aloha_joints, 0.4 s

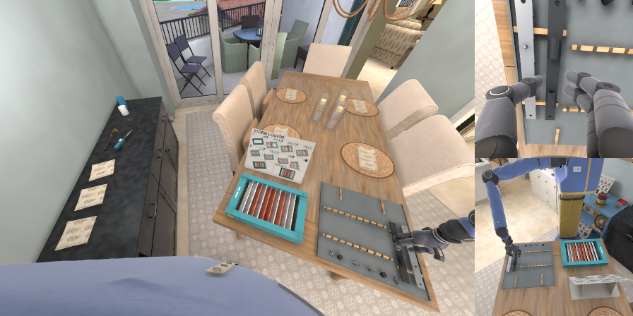R joints 75 72 -113 87 -52 -3 16, 598 -696 71, 0 0 -100, 1 100 0, 37, tips 0 -31 177, 15 29 178, -15 29 178. Torso joints 927. Base. Camera 128 16 974, 61 24 -76, 35 -94 -1
[1.308, 1.252, -1.981, 1.514, -0.909, -0.052, 0.273, 0.24, 0.000, -0.031, 0.177, 0.015, 0.029, 0.178, -0.015, 0.029, 0.178, 0.927, 0.000, 0.000, 0.000]

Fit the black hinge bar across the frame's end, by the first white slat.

[1.287, 1.243, -1.981, 1.501, -0.885, -0.061, 0.278, 0.24, 0.000, -0.030, 0.177, 0.015, 0.029, 0.179, -0.015, 0.029, 0.178, 0.927, 0.000, 0.000, -0.001]
